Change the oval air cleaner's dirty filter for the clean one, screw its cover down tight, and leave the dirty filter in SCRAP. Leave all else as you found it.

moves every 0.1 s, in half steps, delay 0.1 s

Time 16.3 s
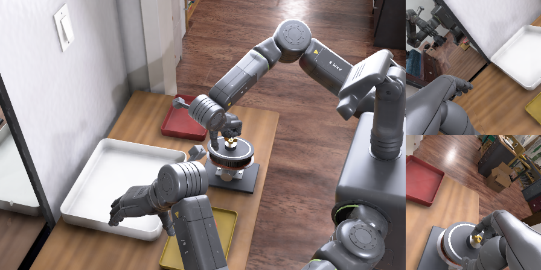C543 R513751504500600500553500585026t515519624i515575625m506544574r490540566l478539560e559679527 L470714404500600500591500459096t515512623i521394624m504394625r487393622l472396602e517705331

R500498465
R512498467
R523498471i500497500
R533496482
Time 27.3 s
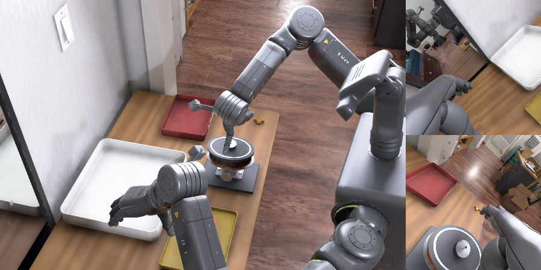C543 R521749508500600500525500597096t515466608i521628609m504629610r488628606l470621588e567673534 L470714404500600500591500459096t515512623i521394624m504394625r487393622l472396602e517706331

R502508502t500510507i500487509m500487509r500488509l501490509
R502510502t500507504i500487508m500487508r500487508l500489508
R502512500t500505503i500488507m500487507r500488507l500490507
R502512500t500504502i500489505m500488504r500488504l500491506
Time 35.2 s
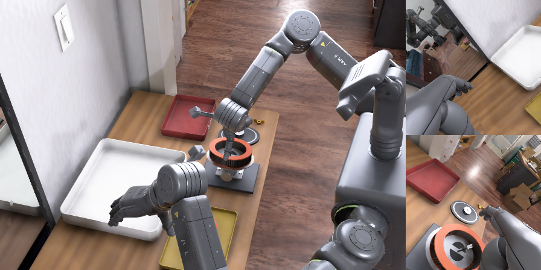C543 R521755508500600500524500597096t515469611i521624612m504624613r487625609l472617592e566677534 L470714404500600500591500459096t515512623i521394624m504394625r487393622l472396602e518705331

R502518502i500488508m500488508r500488508l500489508
R502522502t500506503i500486508m500487507r500489507l500490506
R502524502t500504502i500487506m500488504r500489505l500490505
R502522502t500504502i500488504m500488502r500489503l500496502
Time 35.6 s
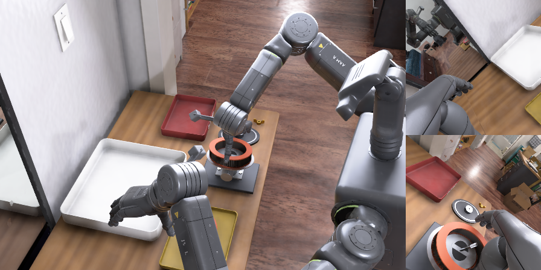C543 R521759509500600500524500597096t515481619i521609622m504609624r488610619l473599605e565678534 L470714404500600500591500459096t515512623i521394624m504394625r487393622l472396602e518705331

R502518500t500507504i500490502m500490501r500489501l500499501
R502512500t500507503i500493500r500494500
R502506500t500511503i500495500m500495500r500494500
R502502502t500511502i500501500
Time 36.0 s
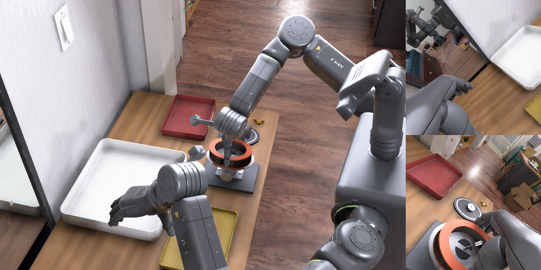C543 R521762508500600500524500597094t515488623i521597625m504597626r488598621l473596607e563680534 L470714404500600500591500459096t515512623i521394624m504394625r487393622l472396602e518705331

Rt500501500i500497501m501500500r500493500l500497501
Rt500503501i500492501m500498500
Rt500508502i500489501m500496500
Rt500511503m500497500
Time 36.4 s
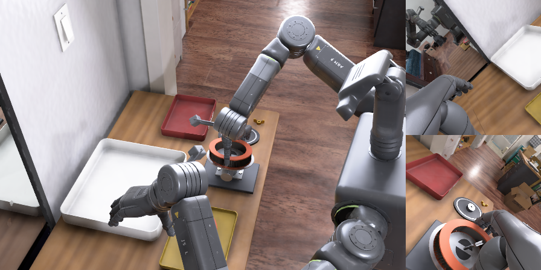C543 R521762509500600500524500597092t515489623i521595625m504596625r488592621l473593608e563681534 L470714404500600500591500459096t515512623i521394624m504394625r487393622l472396602e518705331

Rt500517504i500488500m500493500l500498501
R502490500l500495502
R502474502t500516504m500494500
R502454502
R502440502500496500500
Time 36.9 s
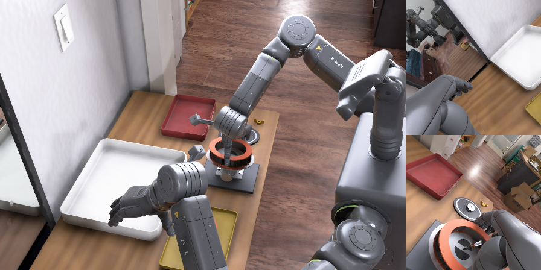C543 R521761509500600500524500597091t515489623i521595625m504594625r488592621l473589609e564680535 L470714404500600500591500459096t515512623i521394624m504394625r487393622l472396602e518705331

R499428508500490500500
R495416517500484500500e536456506
R486418535500478500500
R476434555500478500500
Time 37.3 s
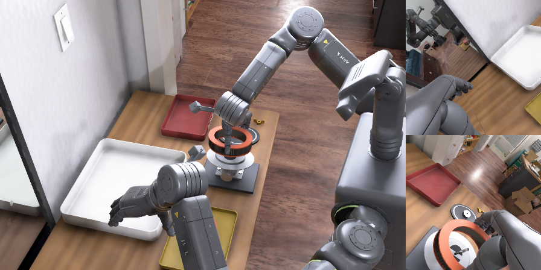C543 R520748510500600500519500598091t515488623i521595625m504594625r488592621l473588610e569674536 L470714404500600500591500459096t515512623i521394624m504394625r487393622l472396602e518705331

R464464578500476500500
R455496596500474502500
R450522605502470502500
R451540607502470502500
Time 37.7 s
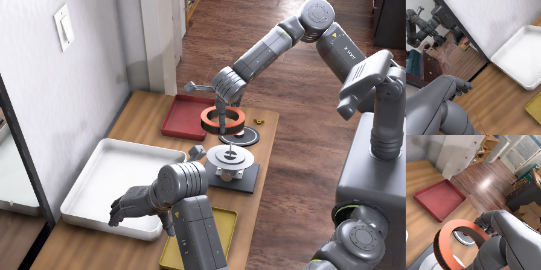C543 R513740523501600499503501600091t515488623i521595625m504594625r488592621l473588610e576672541 L470714404500600500591500459096t515512623i521394624m504394625r487393622l472396602e518705331

R452550604500470500500
R454558600500470502500
R454562600500470502500e505544528
R453566596500470502500
